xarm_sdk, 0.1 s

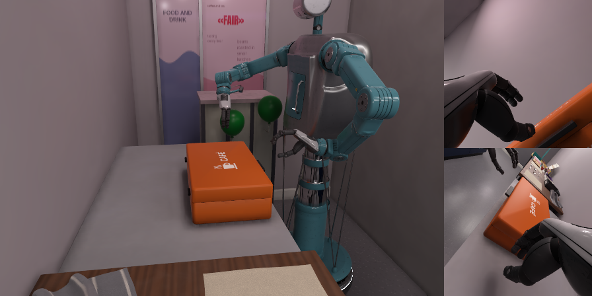R 426 -52 968, 0 0 -100, 17 98 0, 26, tips 15 26 124, 21 68 126, 4 67 125. L 287 303 962, 90 -7 -44, -44 0 -90, 46, tips 15 -17 124, 21 -77 126, 4 -77 126. Base. Camera 640 1406 1340, -13 -94 -31, -99 13 0
right.set_servo_cartesian([425.8, -51.7, 967.7, -179.8, 0.0, 170.0])
right.set_gripper_position(234)
right.move_thumb(15.3, 26.1, 124.2)
right.move_index(21.0, 67.7, 125.7)
right.move_middle(4.1, 67.3, 125.1)
left.set_servo_cartesian([287.0, 303.0, 962.3, -116.0, -2.0, -93.8])
left.set_gripper_position(405)
left.move_thumb(15.0, -16.6, 124.1)
left.move_index(20.7, -77.2, 125.8)
left.move_middle(4.4, -77.4, 125.5)
base.move(0.0, 0.0, 0.0)

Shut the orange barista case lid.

right.set_servo_cartesian([425.9, -51.6, 967.7, -179.8, 0.0, 170.0])
right.set_gripper_position(237)
right.move_thumb(15.3, 25.6, 123.9)
right.move_middle(4.2, 67.3, 125.2)
left.set_servo_cartesian([282.9, 304.4, 974.8, -118.2, -2.3, -94.1])
left.set_gripper_position(404)
left.move_thumb(14.9, -16.8, 124.1)
left.move_index(21.0, -76.9, 125.6)
left.move_middle(4.3, -78.1, 125.5)
